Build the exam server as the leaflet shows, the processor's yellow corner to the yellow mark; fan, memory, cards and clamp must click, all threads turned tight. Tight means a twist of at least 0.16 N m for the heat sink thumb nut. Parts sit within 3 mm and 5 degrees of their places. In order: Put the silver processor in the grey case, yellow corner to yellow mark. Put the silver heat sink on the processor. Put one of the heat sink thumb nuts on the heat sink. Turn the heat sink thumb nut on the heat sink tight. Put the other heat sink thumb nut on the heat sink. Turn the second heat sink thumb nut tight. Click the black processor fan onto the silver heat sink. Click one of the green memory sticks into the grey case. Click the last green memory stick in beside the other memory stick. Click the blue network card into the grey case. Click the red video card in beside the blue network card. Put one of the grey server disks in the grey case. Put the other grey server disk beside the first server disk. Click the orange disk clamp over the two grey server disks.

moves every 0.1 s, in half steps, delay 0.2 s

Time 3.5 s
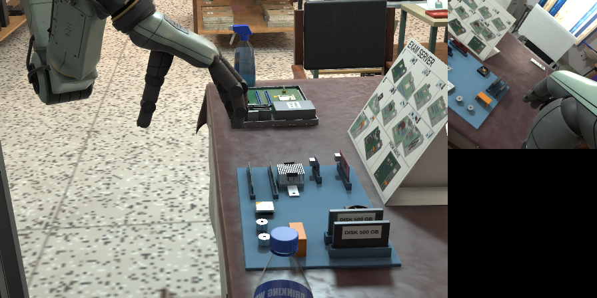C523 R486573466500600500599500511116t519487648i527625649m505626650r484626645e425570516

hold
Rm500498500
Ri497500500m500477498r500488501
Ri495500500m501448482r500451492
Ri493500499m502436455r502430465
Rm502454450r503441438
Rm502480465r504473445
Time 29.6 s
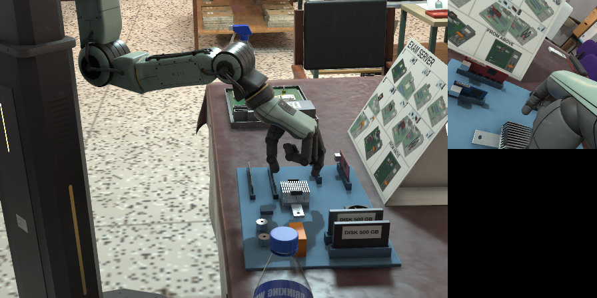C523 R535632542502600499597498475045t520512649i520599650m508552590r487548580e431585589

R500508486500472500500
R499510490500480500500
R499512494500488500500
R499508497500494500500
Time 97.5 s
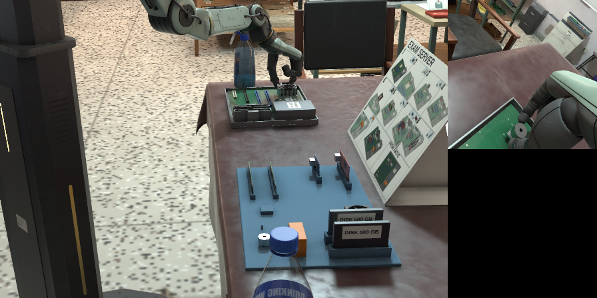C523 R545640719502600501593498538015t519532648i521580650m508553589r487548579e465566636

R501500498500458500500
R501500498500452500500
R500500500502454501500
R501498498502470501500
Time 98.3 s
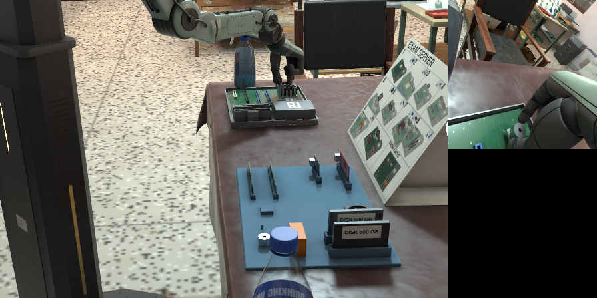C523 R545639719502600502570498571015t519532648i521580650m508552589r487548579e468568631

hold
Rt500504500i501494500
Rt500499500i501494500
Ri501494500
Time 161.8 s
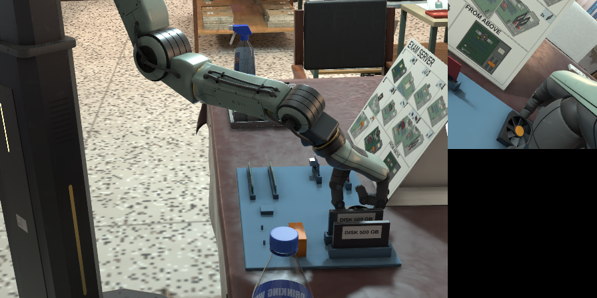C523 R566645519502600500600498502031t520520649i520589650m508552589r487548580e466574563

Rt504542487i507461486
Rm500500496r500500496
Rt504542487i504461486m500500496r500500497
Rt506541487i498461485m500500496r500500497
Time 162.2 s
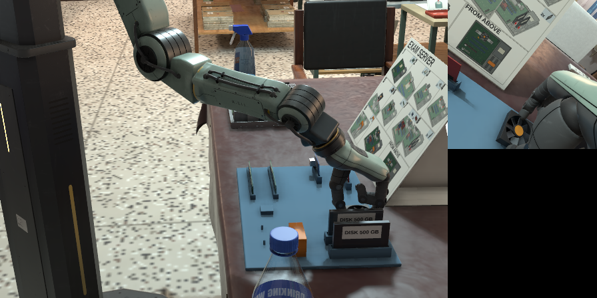C523 R566645519502600500600498502027t518524648i528586650m508552585r487548575e466574563

Rt509541487m500500496r500500497
Rt510541487m500500496r500501497
hold
Rt512541487m500501497r500501497
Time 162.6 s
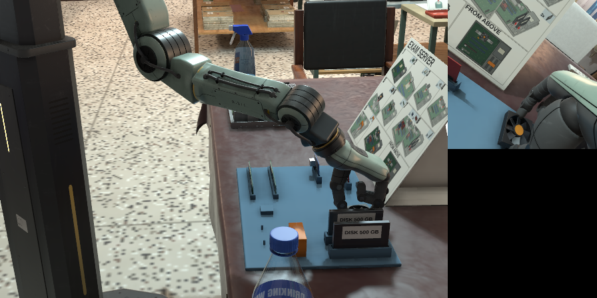C523 R566645519503600500600497502026t516524648i527586650m508552579r487549571e466574563

hold
hold
Rt510542487m500501499r500502499
hold
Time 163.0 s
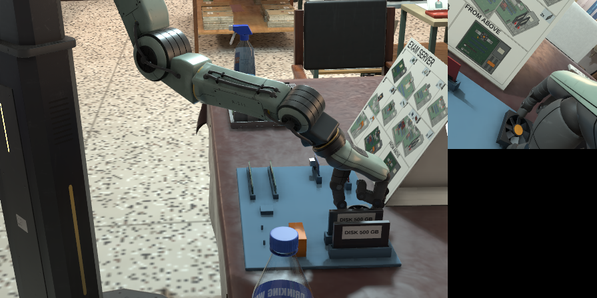C523 R566645518503600500600497502027t519524648i526586650m508553577r487550569e466574563

hold
hold
Rt509542486r499500499
hold
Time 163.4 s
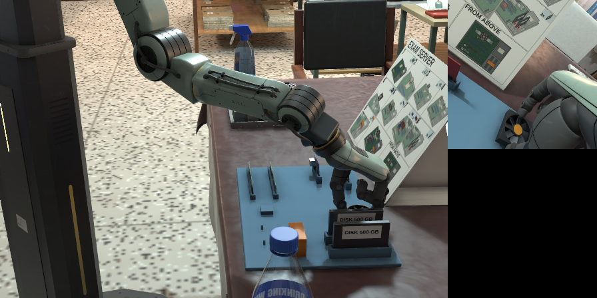C523 R566645518503600500600497502028t521524649i526586650m508554576r487552568e466574563

hold
hold
hold
hold
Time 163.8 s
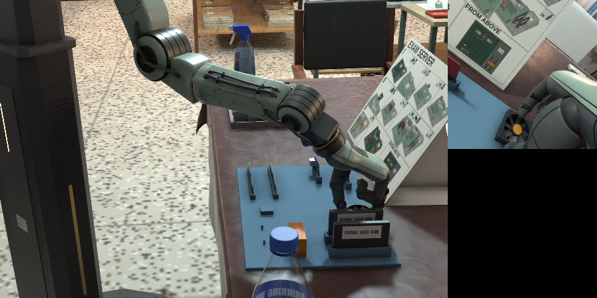C523 R566645518503600500600497502028t523523649i526586650m508554576r486551567e466574563

R499484504
R499462512
R495444535
R492438562
R490446583
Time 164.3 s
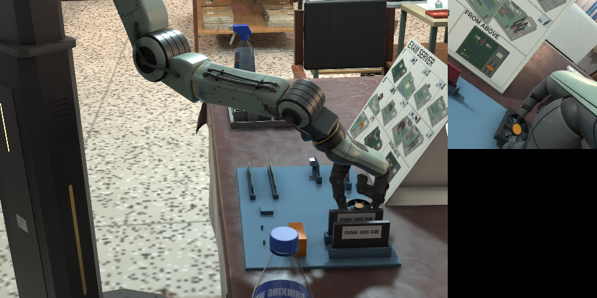C523 R566639520503600500600497502028t525523649i526586650m508554576r486551567e463576566

R491458595
R489470601
R488476603502498501500
R488480603
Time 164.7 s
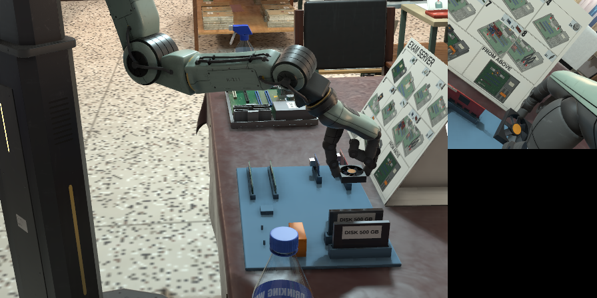C523 R563627542503600499600497502028t525523649i526586650m508554576r486551567e456580576

R490482604
R489484606
R489486606
R488488603
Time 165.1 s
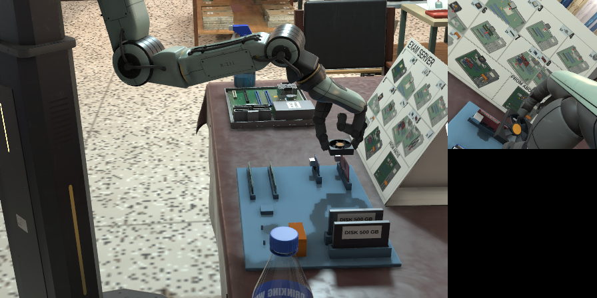C523 R561623563503600500600497503028t525523649i526586650m508554576r486551567e448583585

R488490603502498501500
R490492604
R489494606
R489494606
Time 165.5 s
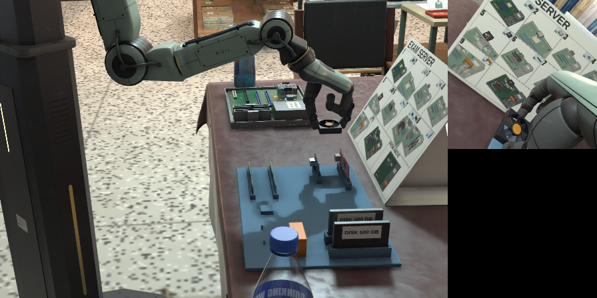C523 R559621586503600500600497503028t525523649i526586650m508554576r486551567e443584589

R488496603500498500500
R488496603
R490498604
R489498606
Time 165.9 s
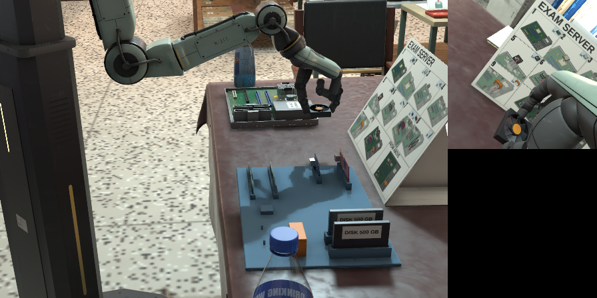C523 R556620610503600499600498504028t525523649i526586650m508554576r486551567e442584593

R489498606
R490500604503498499500
R488502603
R487502605
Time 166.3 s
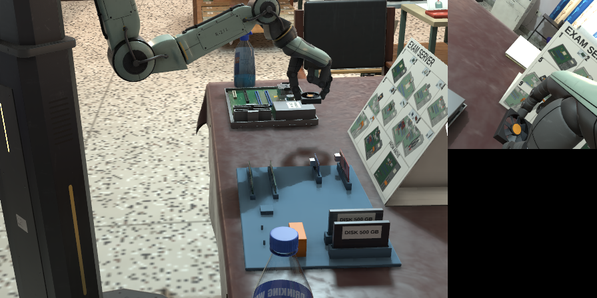C523 R553619636503600499600497504028t525523649i526586650m508554576r486551567e445583597

R489502606
R490504604
R488506603
R488508603502498501500
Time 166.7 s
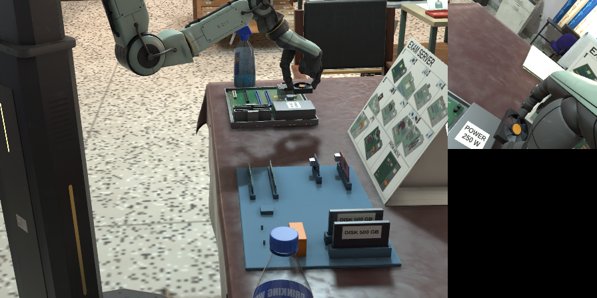C523 R551620657503600500600497504028t525523649i526586650m508554576r486551567e451581606

R489508606
R490510604
R489514601
R490518594
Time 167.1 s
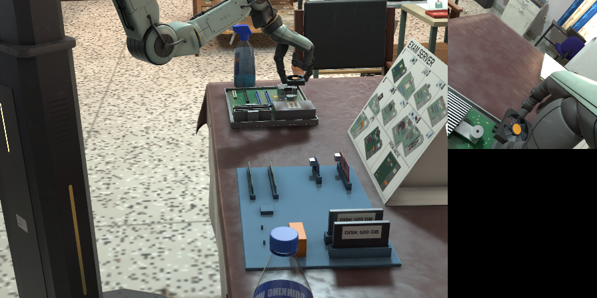C523 R549622681502600500600498505028t525523649i526586650m508554576r486551567e457577618

R490522583
R494524556
R495524528500498500500
R499516509
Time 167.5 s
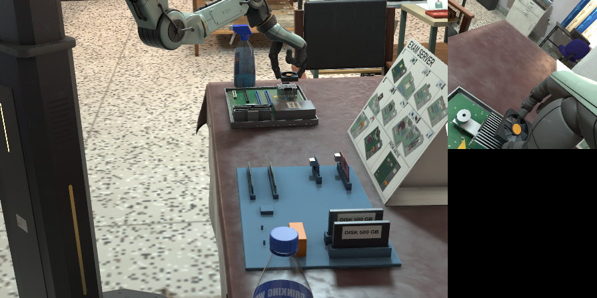C523 R546627701502600500600498505028t526523649i526586650m508554576r486551567e461572629

hold
hold
hold
R499500497498500499500
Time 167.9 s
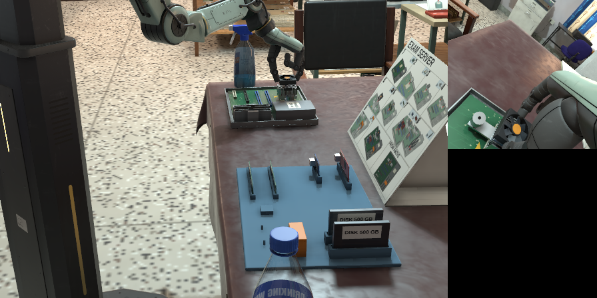C523 R546629703502600499600498506028t526523649i526586650m508554576r486551567e461571630

R501502496496498499500
R501502496493498500500
R501500496493498500500
R499502497
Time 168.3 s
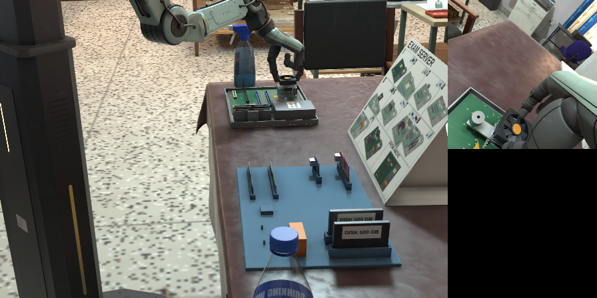C523 R546630702503600497600498507028t526523649i526586650m508554576r486551567e461571630

R498506499
R500506500
R500506500
R500508500
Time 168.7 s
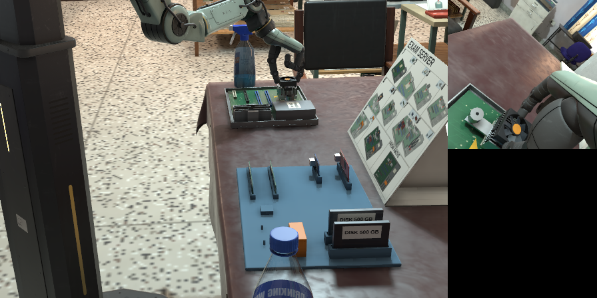C523 R546631701503600495600498507028t526523649i526586650m508554576r486551567e461571630

R500510500
R500506500
hold
hold
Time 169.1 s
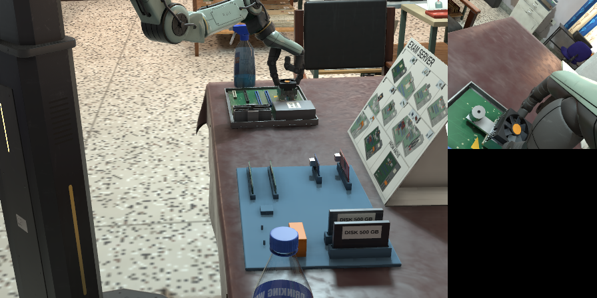C523 R546632701503600495600498507028t525523649i526586650m508554576r486551567e461571631

R500512500
R500522500
R501528498
R501534498t499542486
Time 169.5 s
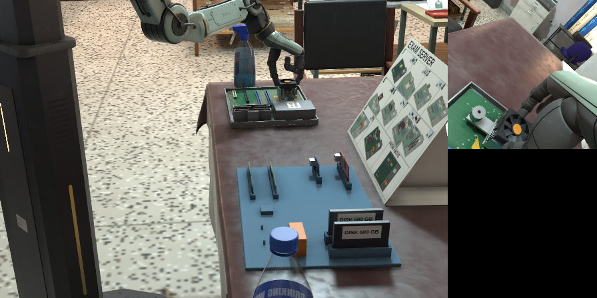C523 R546632702503600496600497507028t525523649i525586650m508554576r486551567e461571631

R500534500
R501532498
R501522498
R499512497
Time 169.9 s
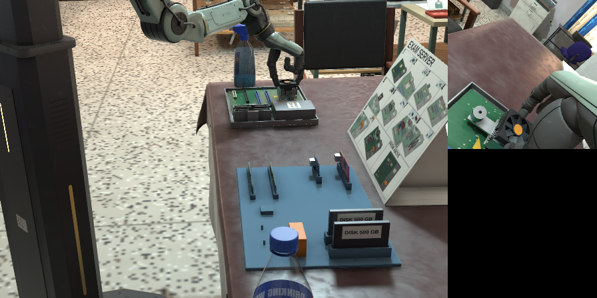C523 R546633702503600496600497507028t523523648i525585650m508554576r486551567e462570631

R499504497
R501496498
R501496498
hold
